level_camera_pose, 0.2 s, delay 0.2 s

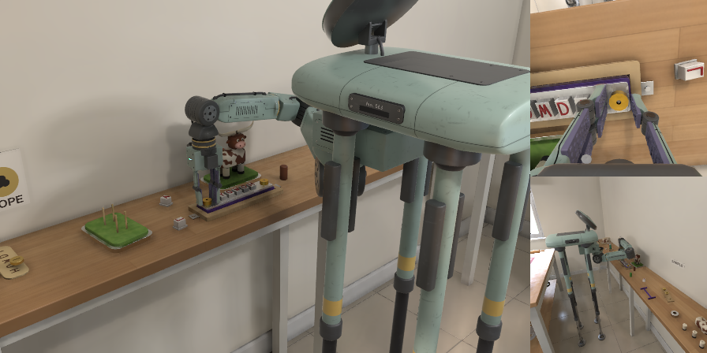R -163 646 1358, 0 100 0, -84 0 -55, 33. Base. Camera 1554, 0 40 92, 100 0 0
R459661590500600500416500445033 B500500500

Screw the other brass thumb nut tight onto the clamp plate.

R459662590500600500491500400033
